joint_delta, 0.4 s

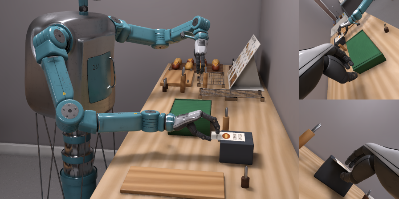R joints 37 30 -47 85 -51 -24 94, 662 -166 79, 77 16 -62, 61 12 79, 26, tips 15 26 124, 21 67 126, 4 67 126. L joints 64 60 -41 98 98 -81 -35, 484 285 203, 0 0 -100, -39 92 0, 20, tips 15 -29 124, 21 -64 125, 5 -64 125. Torso joints 318. Base. Camera 958 -1477 593, -36 89 -28, 93 38 0

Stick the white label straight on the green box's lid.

R501500501499499501500490t500505500i500495500m500495500 L500500500500500500500499t500500500i500500500m500500500
